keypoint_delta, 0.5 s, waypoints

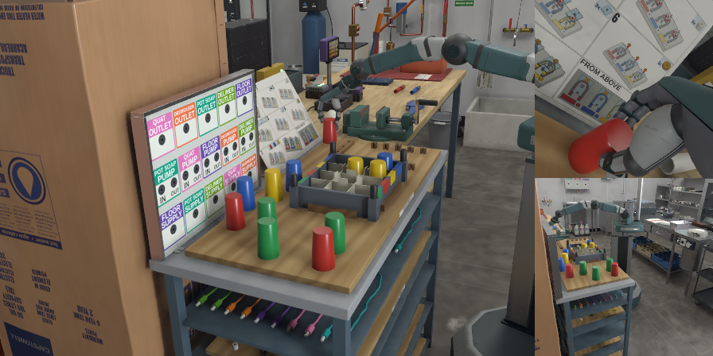R 207 584 2032, -4 100 3, -78 -5 62, 42, tips 15 16 125, 24 73 126, 7 73 126. Base. Camera 689, -2 37 93, 100 5 0

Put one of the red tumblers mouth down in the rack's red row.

R500478499487498510514500489t501513498i499494499m500494498 B500500500
